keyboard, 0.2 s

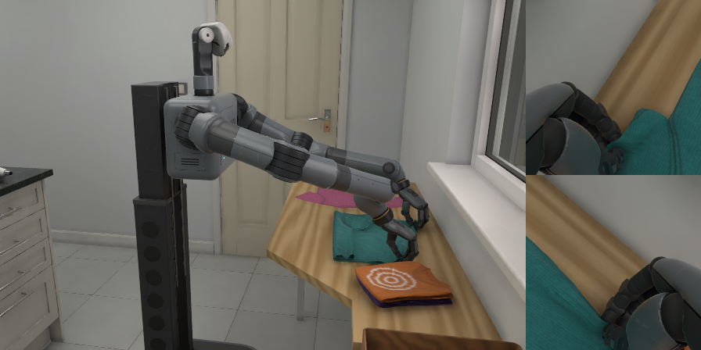R 424 599 1261, 2 100 0, 99 -2 -16, 0, tips 18 46 119, 25 60 123, 6 59 123, -14 58 121. L 548 599 1531, 1 100 -1, -74 1 67, 0, tips 18 -47 118, 25 -62 123, 6 -60 123, -14 -59 121. Base. Camera 614, 0 26 97, 100 0 0

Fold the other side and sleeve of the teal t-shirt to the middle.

R> a2 w1 thumb 1 2 -1 index -1 -2 0 middle 0 -1 0 L> a2 f1 w3 thumb 0 -1 -1 index 0 1 0 middle 0 1 0 ring 0 1 0
